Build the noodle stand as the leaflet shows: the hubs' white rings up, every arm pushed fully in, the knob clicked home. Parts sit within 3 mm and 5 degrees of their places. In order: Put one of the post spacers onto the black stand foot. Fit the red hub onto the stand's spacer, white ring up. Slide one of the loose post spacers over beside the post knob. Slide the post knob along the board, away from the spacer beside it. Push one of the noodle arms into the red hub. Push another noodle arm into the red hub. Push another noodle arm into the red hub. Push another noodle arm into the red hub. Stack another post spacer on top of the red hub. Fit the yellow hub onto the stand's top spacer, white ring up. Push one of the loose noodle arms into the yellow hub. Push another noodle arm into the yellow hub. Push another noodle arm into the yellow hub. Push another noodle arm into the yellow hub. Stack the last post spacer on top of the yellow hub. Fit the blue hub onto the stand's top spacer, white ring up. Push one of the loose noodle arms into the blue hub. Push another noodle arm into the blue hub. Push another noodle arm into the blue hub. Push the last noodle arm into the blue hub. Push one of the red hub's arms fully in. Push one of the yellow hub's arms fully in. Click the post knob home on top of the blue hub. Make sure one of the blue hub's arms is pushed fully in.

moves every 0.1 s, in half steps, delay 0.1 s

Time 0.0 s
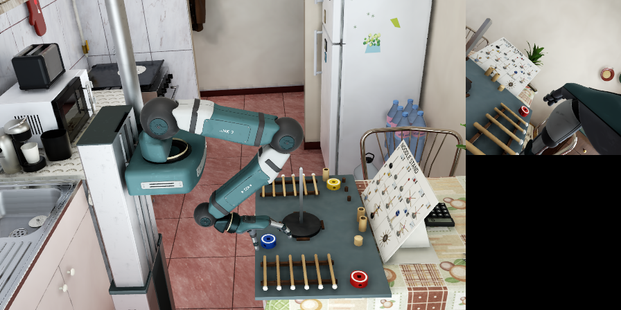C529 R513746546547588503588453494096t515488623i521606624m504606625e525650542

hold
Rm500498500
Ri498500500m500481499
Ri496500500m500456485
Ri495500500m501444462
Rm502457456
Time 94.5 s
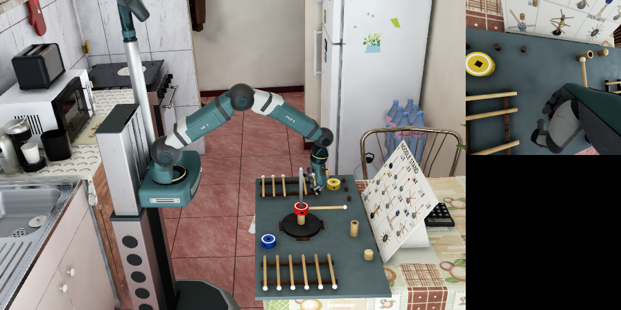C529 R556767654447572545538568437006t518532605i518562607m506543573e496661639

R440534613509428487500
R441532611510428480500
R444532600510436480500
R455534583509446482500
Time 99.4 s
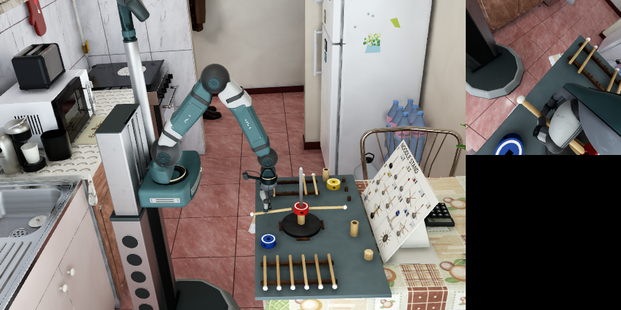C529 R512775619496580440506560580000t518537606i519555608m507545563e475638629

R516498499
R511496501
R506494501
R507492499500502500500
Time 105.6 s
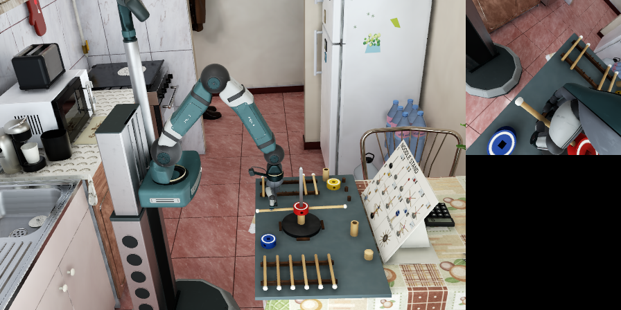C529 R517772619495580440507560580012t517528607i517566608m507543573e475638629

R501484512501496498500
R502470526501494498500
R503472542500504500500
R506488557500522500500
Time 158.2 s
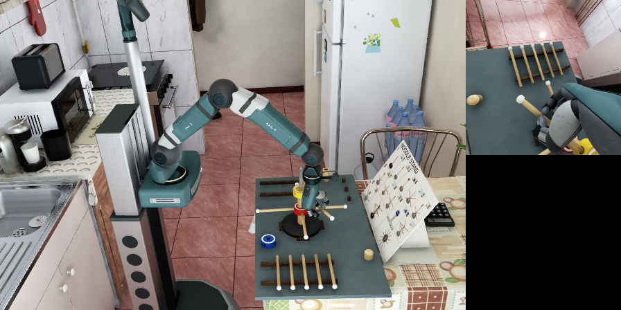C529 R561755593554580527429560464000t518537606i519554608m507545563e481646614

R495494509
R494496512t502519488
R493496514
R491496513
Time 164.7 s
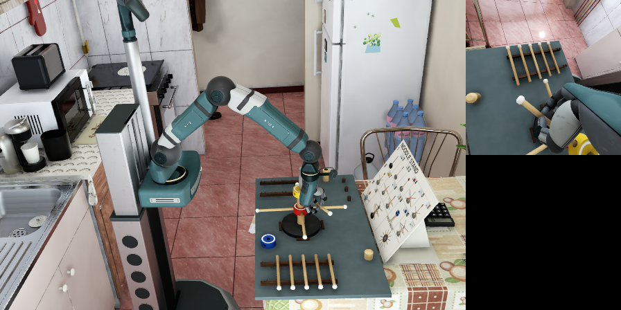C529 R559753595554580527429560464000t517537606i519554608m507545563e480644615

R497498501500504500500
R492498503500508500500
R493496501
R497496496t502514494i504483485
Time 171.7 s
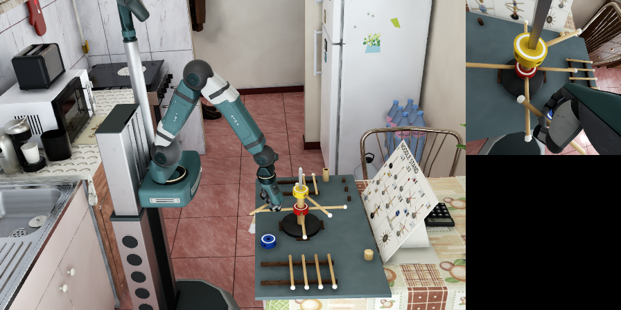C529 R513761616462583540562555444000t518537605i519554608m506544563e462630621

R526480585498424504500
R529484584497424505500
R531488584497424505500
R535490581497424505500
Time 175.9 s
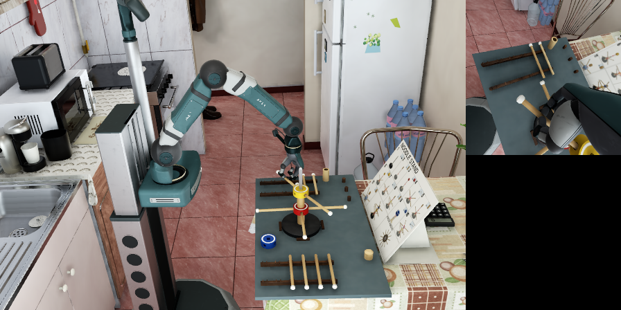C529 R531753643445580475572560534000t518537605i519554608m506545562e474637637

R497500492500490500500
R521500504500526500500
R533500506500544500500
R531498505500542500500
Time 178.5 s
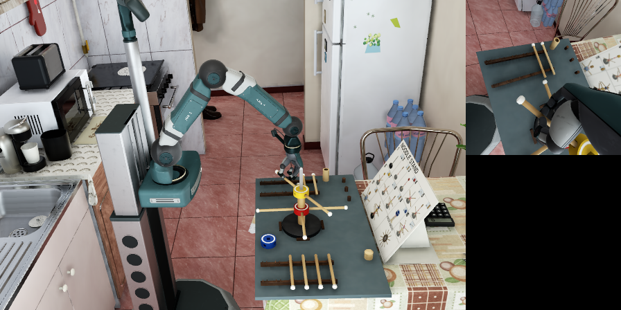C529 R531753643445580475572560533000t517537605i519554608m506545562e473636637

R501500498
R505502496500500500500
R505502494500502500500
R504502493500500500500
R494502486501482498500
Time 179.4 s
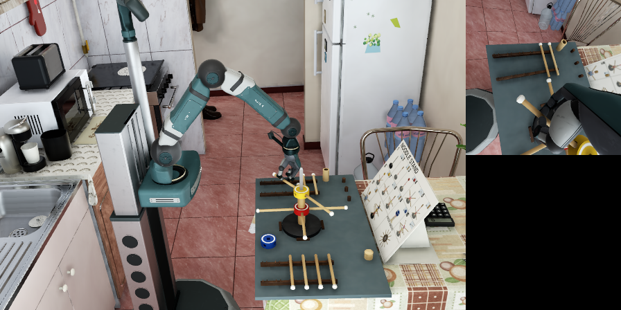C529 R530754641448580470569560540000t518537605i519554608m506545562e473636636

R524498501500530500500
R508498497500506500500
R495496493501486498500
R493496492501486498500
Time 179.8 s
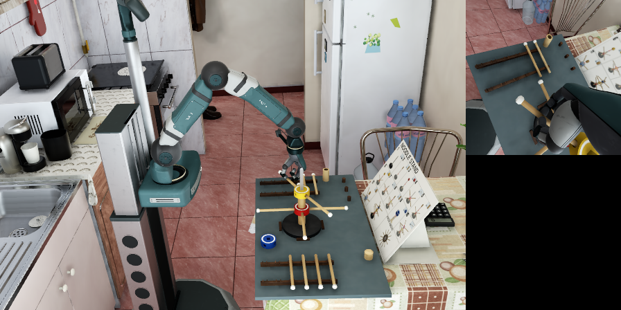C529 R533754643443580479575561527000t518537605i519554608m506545562e475638636

R498498495500494500500
R498500499
R497498505
R496498507
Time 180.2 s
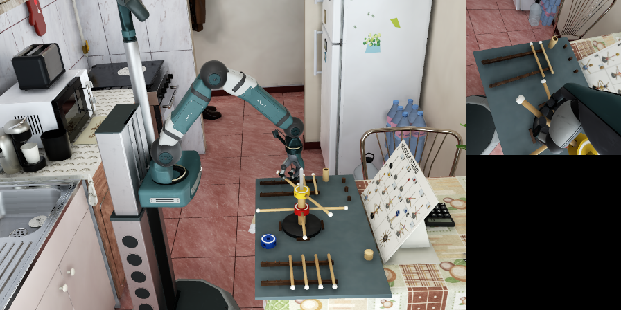C529 R532753642445580476573560532000t518537605i519554608m506545562e474637636

hold
R498500504
hold
R498500504
hold
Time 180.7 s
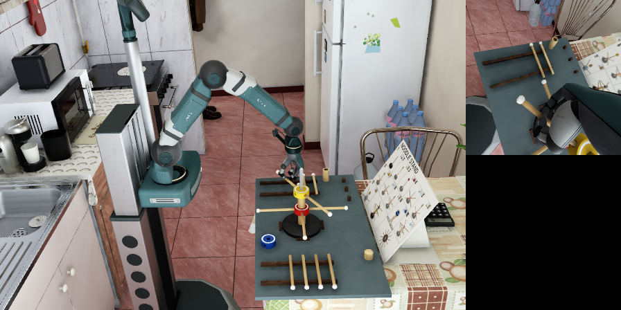C529 R532753643445580476573560532000t517537605i519554608m506545562e474637636

hold
R497500501
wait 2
R501500498
R502500492500496500500
R497500485500486500500
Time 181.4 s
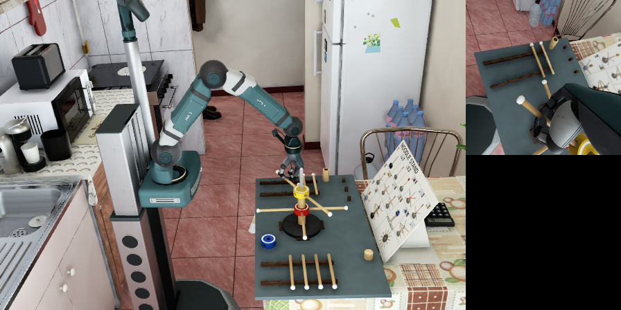C529 R532753643445580476573560532000t517537605i519554608m506545562e474637637

R493502483500478500500
R501500489501494498500
R515498497501518498500
R524498501500532500500
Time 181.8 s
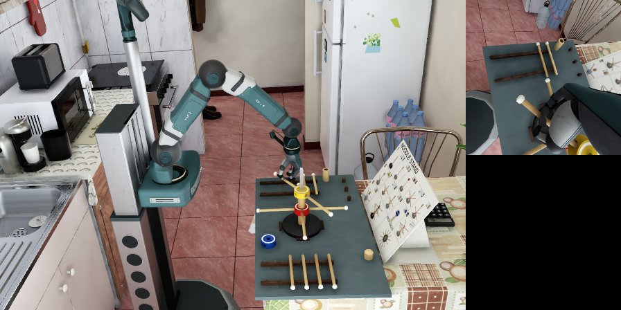C529 R530753641447580471570560539000t518537605i519554608m506545562e473637636

R524500501500530500500
R509500496500508500500
R494498490500486500500
R489498495501484498500
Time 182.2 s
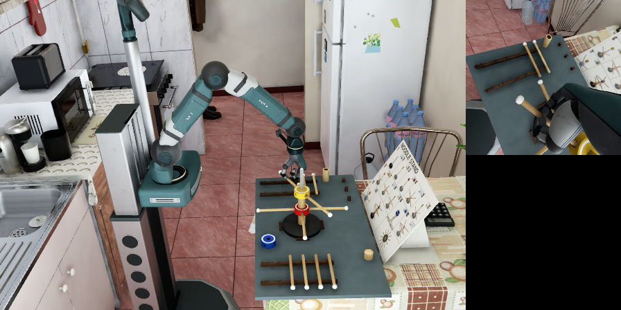C529 R533753642443580480575561527000t518537605i519554608m506545562e475638636

R496498500t502518491
R501494503500498500500
R501492503t502514494i504483486
R501494503t501505498i501493496
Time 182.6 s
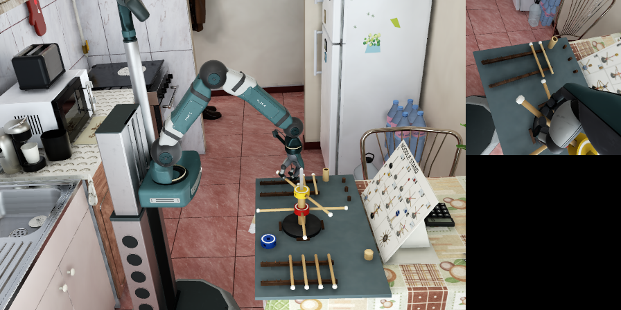C529 R532753642445580476573560532000t518537605i519554608m506545562e474637636

Rt500499500i500501500
Rt500496501i500503500
Rt500495501i500505500
Rt500491501i499512499m500499505
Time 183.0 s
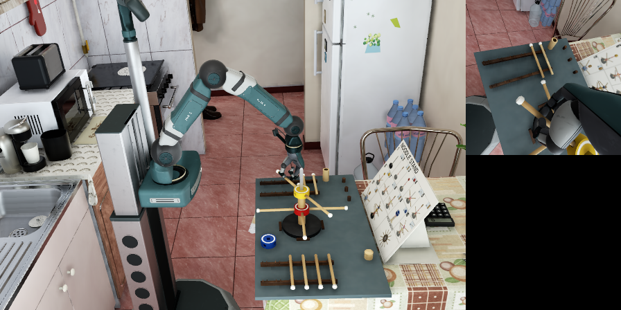C529 R532752642445580476573560532001t517535606i519556608m506545562e473637636

Rt500494501i499510500m500498507
Rt500498500i499506500m500499508
Rm500499507
Rm500500505
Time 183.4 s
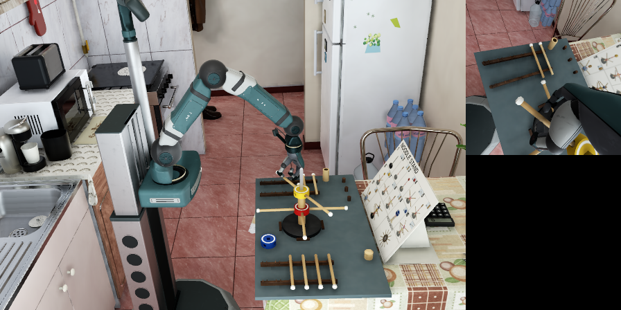C529 R532752642445580476573560532013t517527607i518566608m506544569e473637636

hold
hold
R500498500m500500501
R509484505
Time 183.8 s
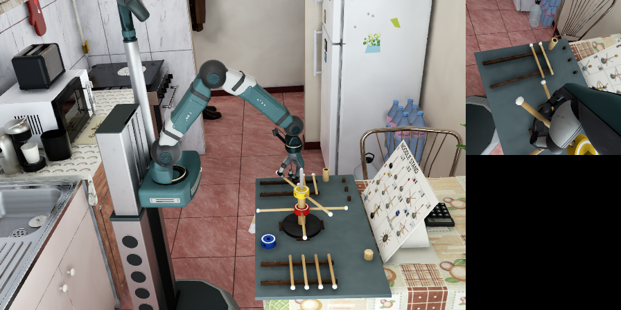C529 R532752642445580476573560532011t517528607i518566608m506543574e473637636

R521472511
R528478519
R533496528500504500500i500499500
R543522547500512500500t500503499i500496499m500500499
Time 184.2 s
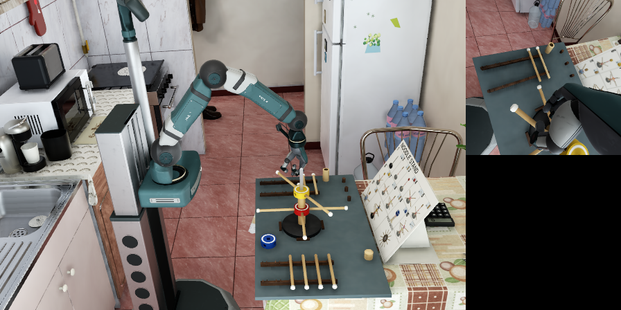C529 R537748645445580476573560532011t517528607i518566608m506543574e474637637

R554544566500518500500t500501500i500499500m500501500
R560558576500522500500t501504498i501496498m500500499
R563562582500526500500t500499500i500500501m500500501
R563562582501528498500t500502499i500497499m500500499
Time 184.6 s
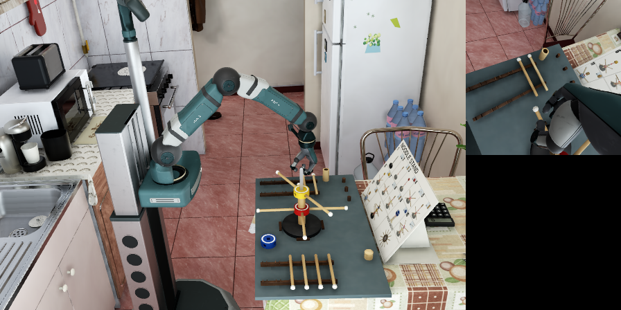C529 R548757660442579483576561522007t518531606i518563607m506544574e484646643

R565564583501528498500t500499501i500501501m500500501
R565564583501528498500
R563564579501528498500
R553560568501524498500
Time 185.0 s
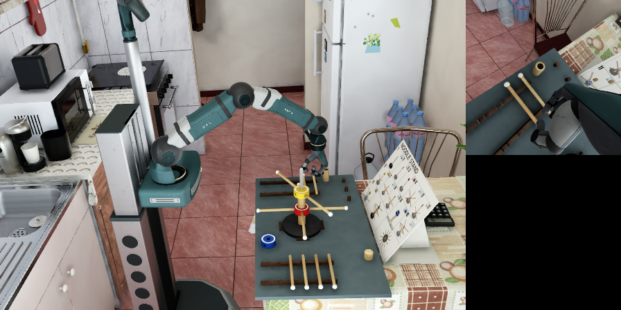C529 R561771678439579495579561506008t518531606i518563608m506543574e495664652

R541554552501518498500
R526548533501512498500
R514542516501508498500
R506524505
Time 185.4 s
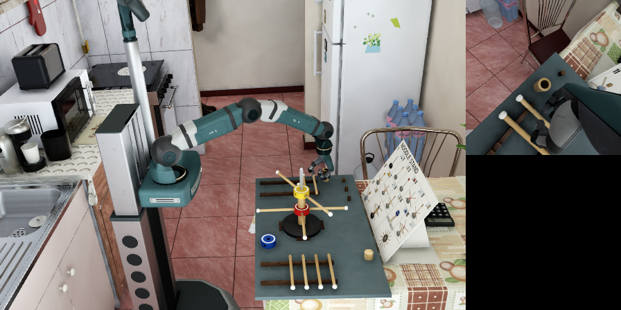C529 R568782688439579502579561497008t518530606i518564608m506543574e501682658

R502508501
hold
hold
hold
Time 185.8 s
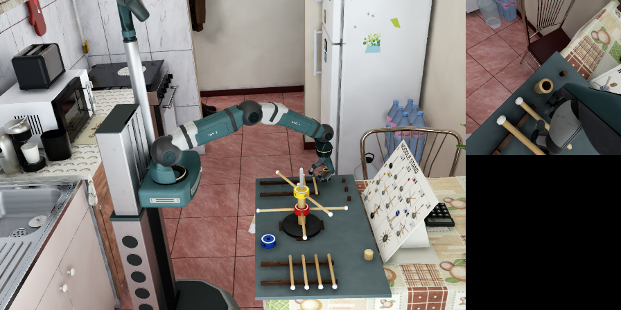C529 R569784688440580503580560496008t518530606i518564608m506543574e502685659

R496510500
R491522500
R491526500
R493524501500498500500t500505500i500495500
R496516500
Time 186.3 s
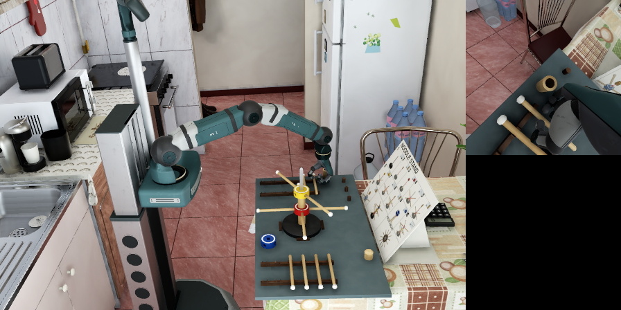C529 R568787688440580503580560496008t518530606i518564608m506543574e502686659

R496510500i500495500
Rt500502500i501495500
Rt500497500
Rt500496500i501496501
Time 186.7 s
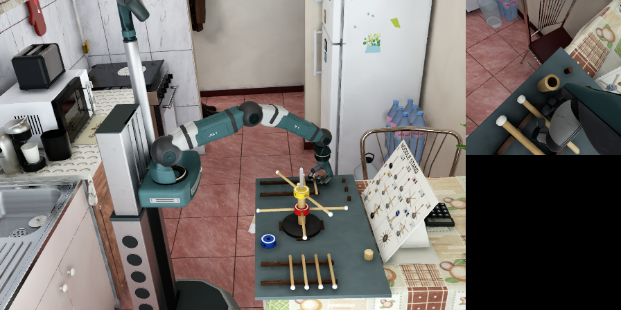C529 R567789688440580503580560497001t518535607i518558607m506543574e502687659

Ri500496501
R498504499500500500500t500504498i500497498m500500499
R496498498t501514494i502490493m500500497
R496478494500502500500t503522488i504484487
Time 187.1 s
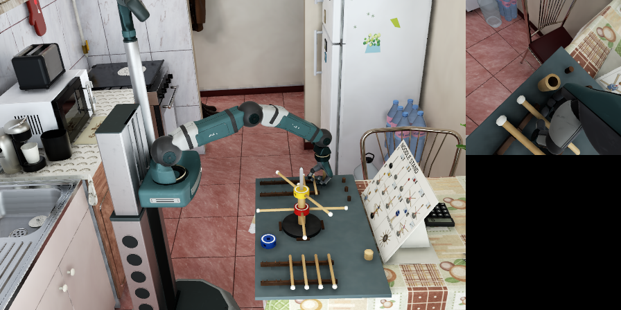C529 R567789688440580503580560497001t518532606i519553608m506543574e502687659

R501456485500508500500t503522487i505482485m500500497
R509442455500526500500t503522487i505480485m500500497
R517440423499544502500i505479484m500500497
R520440400499556502500m500500497
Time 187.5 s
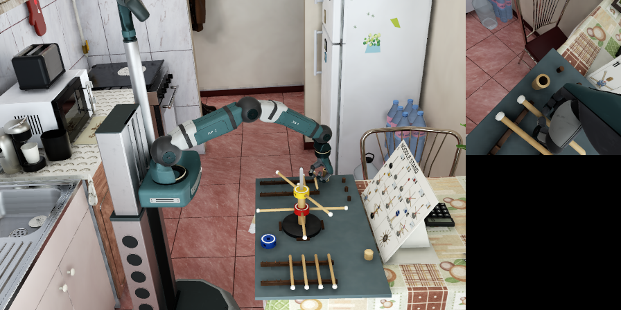C529 R567783686441580506580560493000t518536605i519554607m507544571e501680656

R522440392500562500500m500500497
R520442391500564500500
R520442391500562500500t502521486m500500497
R518442390500562500500
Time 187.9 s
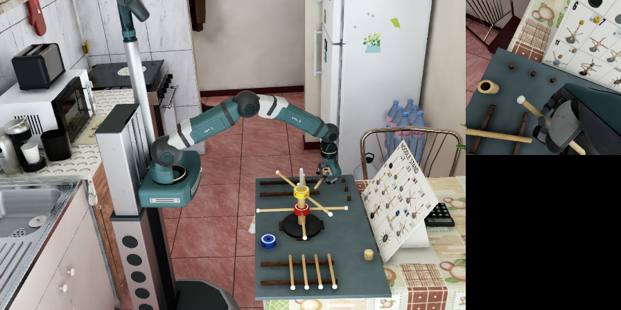C529 R573769664450580533568560457000t518536606i519554608m507544567e500669644

R518444395500560500500m500500497
R509454408499552502500
R502466427499540502500
R491482448500526500500i505479483m500501499
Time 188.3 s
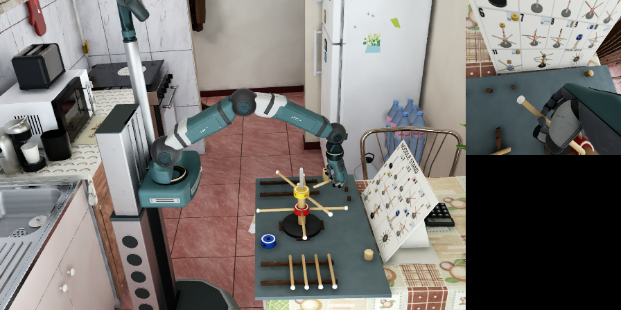C529 R577758642468580551543560433000t518536606i519554608m507544564e497663633

R482494466500516500500
R484498483
R494500495
hold
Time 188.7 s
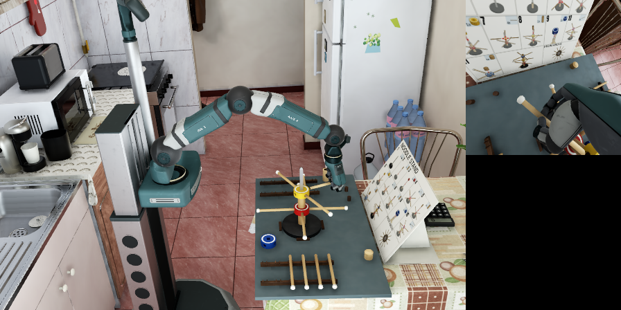C529 R575756634475580555533560427000t518536606i519554608m507545563e495659629

hold
hold
R496500495500502500500
R490502493
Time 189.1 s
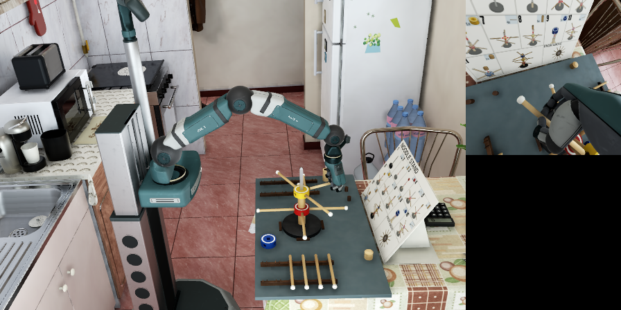C529 R575756634475580555533560427000t518536606i519554608m507545563e495659629

R487500491
R486500493
R491498495
R495496497
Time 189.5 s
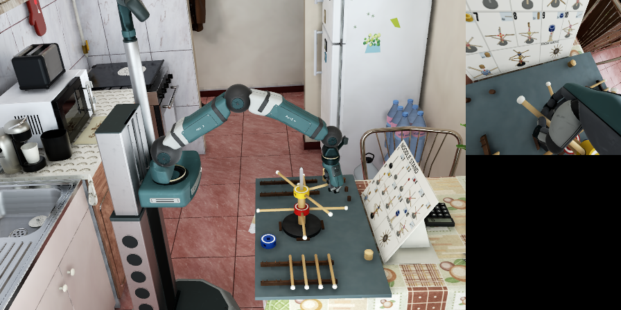C529 R572756633476580555533560427000t518536606i519554608m507545563e493657628

R495492497
R491490500500496500500
R486492511500480500500
R482494518500470500500
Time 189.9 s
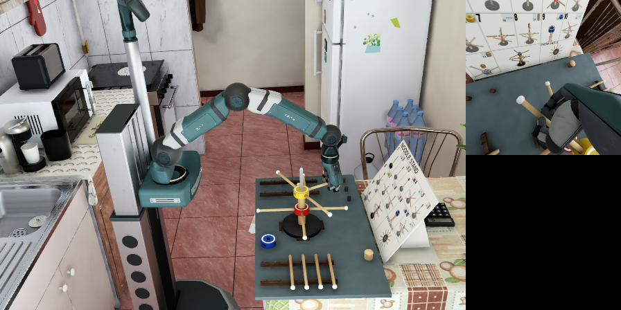C529 R572754633474580554535560428000t518536606i519554608m507545563e492655628

R488496501500492500500
R500496478500526500500
R506498463500544500500
R504498466500542500500
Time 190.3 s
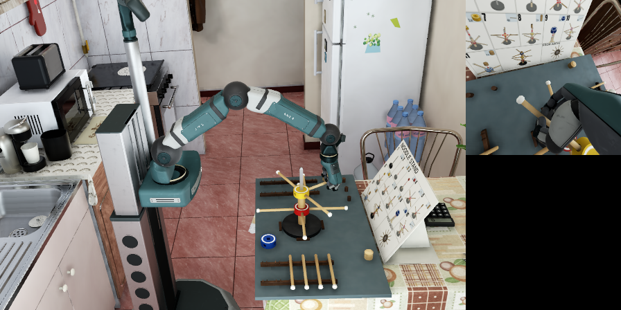C529 R571754632476580555533560427000t518536606i519554608m507545563e492654628

R495498488499510502500
R486500515499474502500
R478500529500456500500
R478500525500460500500
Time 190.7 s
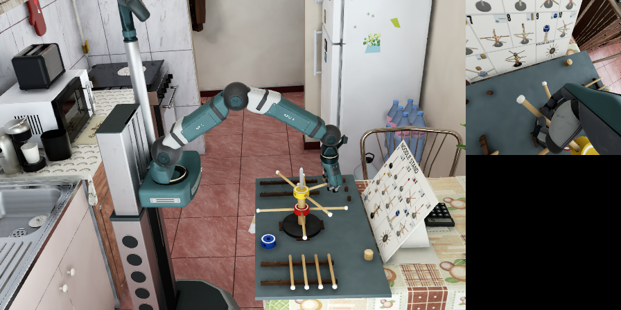C529 R571754632475580555533560427000t518537606i519554608m507545563e492655627

R488498501500492500500t502520487i505479482
R500500478500526500500
R504500466500544500500
R501500467501542503500
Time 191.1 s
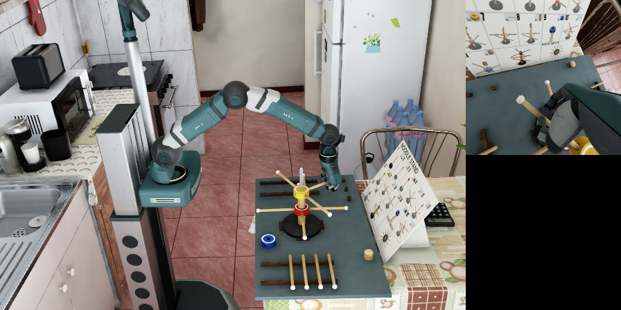C529 R571754632476580555533560427000t518536606i519554608m507545563e491654628

R492500489499510502500
R486500515500474500500
R479498527500456500500
R479500523500458500500
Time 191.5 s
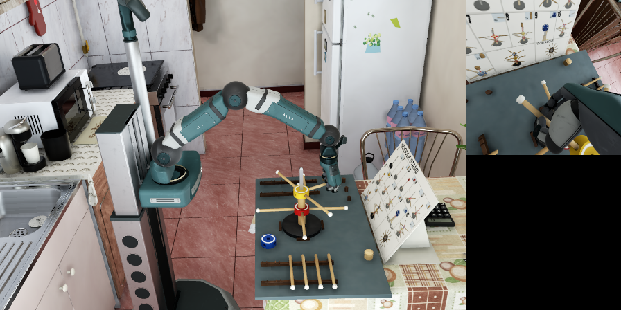C529 R570754632475580555533560427000t518536606i519554608m507545563e491654627

R488500501500490500500
R499500479500526500500
R504500466501544503500
R501500467501542503500
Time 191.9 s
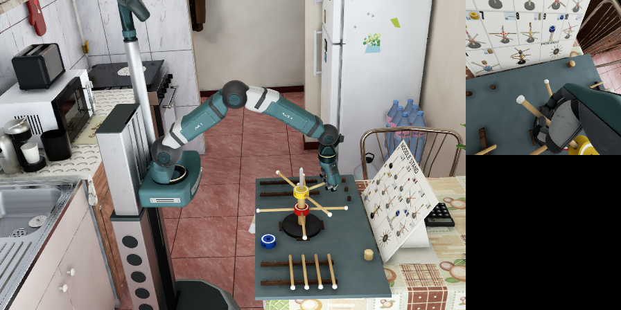C529 R570754632476580555533560427000t518536606i519554608m507545563e490653628

R494500490500510500500
R486500515500476500500
R480500526500458500500
R479500523500458500500
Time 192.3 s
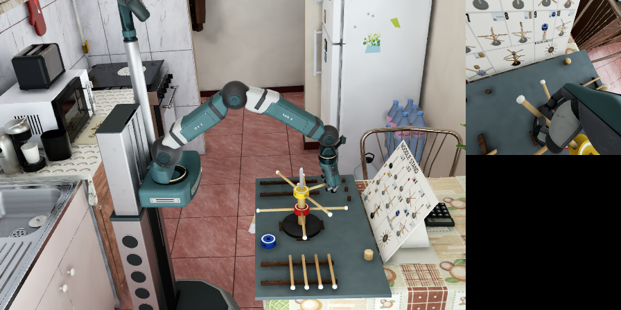C529 R569754631475580555533560427000t518536606i519554608m507545563e491653627

R488498501500490500500
R499498479500526500500
R503500468500544500500
R500500469500542500500
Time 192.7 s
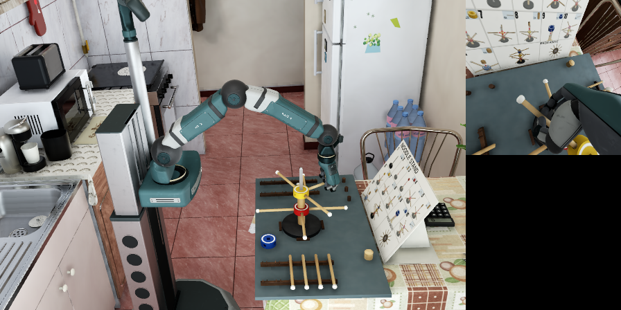C529 R569754632474580554536560429000t518536606i519554608m507545563e490653628

R494500490499510502500
R486498511499478502500
R485498517499470502500
R487498511500480500500t501520488i505479481
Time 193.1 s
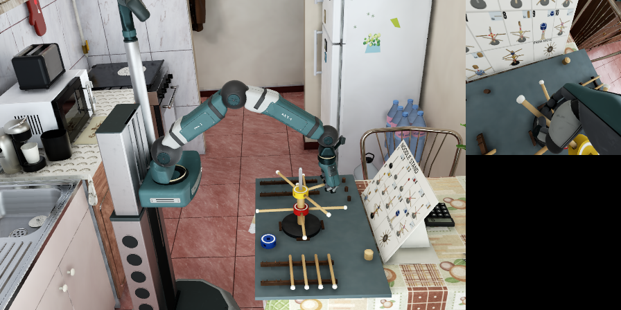C529 R569753631476580555532560427000t518536606i519554608m507545563e490653627

R491498500500496500500
R496498491500506500500
R501498494500508500500
R505500498
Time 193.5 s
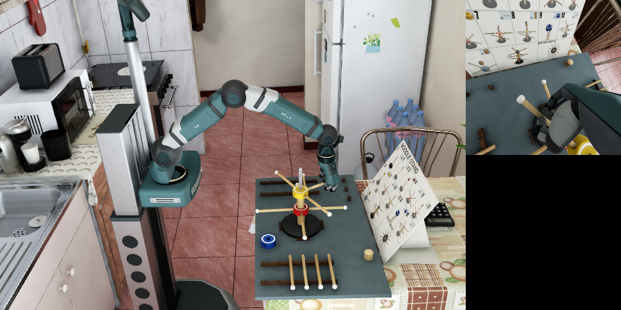C529 R569753631475580554534560427000t518536606i519554608m507545563e490652627

R506500501
hold
R504500502
hold
hold
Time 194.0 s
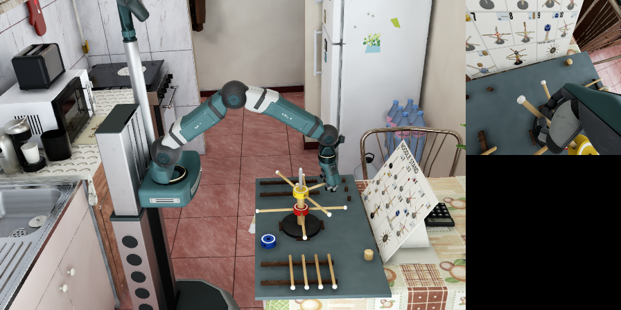C529 R569753631476580555533560427000t517536606i519554608m507545563e490653627

hold
hold
hold
hold
R497498501500496500500
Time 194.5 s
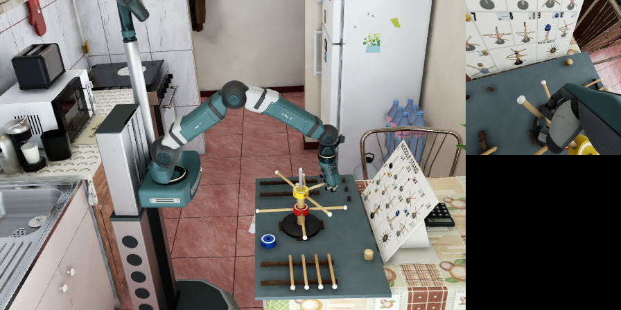C529 R569753631476580555533560427000t517536606i519554608m507545563e490653627

R495496502500494500500
R496496503
R502496501t502515492i504483486
Rt500505498i501493496
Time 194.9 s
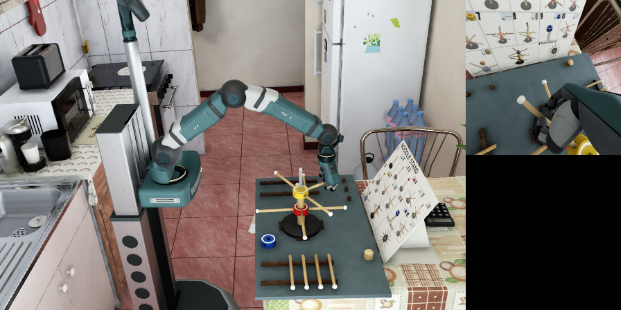C529 R569753632475580554535560428000t517536606i519554608m507545563e490652628

R500498500t500499500i500501500
R500498500t500497500i500503500
Rt501495501i500505499
Rt500491500i499512499m500499505
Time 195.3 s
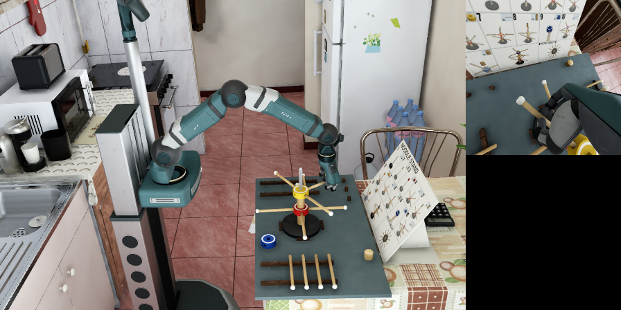C529 R569752632475580554535560428001t517534606i519556608m507545563e490652628

Rt500494500i499510499m500498507
Rt500498500i499506500m500498508
Rm500500506
Rm499501504
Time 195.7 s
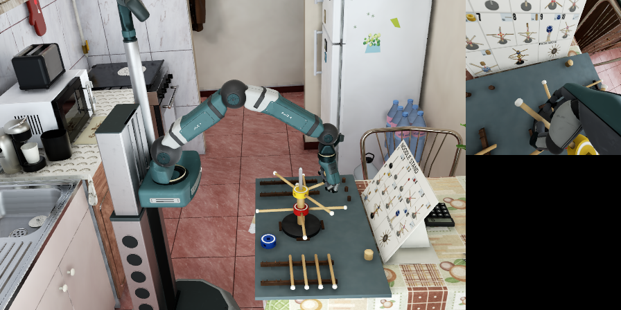C529 R569752632475580554535560428011t517528606i518566608m507542570e490653628

hold
Rm500500502
R501498498m500500501
R504484488500502500500
R506472483
